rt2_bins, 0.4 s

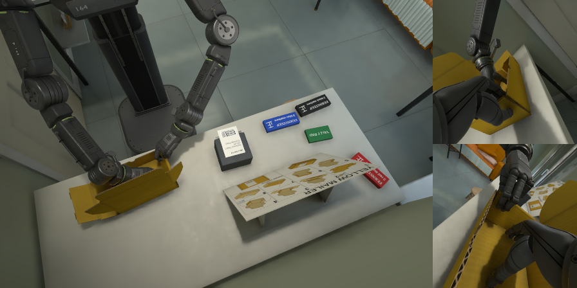R 561 -78 774, 2 5 -100, 22 97 5, 81, tips 11 -8 104, 17 89 104, 3 89 106, -11 90 102, -24 88 86. L 509 6 807, 23 -26 -94, -30 90 -32, 12, tips 12 -30 103, 18 -53 105, 5 -57 105, -9 -36 47, -18 -35 42. Base. Camera 899 61 1740, -36 14 -92, 37 93 0

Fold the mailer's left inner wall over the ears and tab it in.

0 129 133 125 126 128 127 0 129 121 123 128 133 125 128 133 126 128 131 126 128 132 125 128 128 128 128 128 128 255 128 128 128 128 128 128 128 128 128 128 128 128 128 128 128 128 128 128
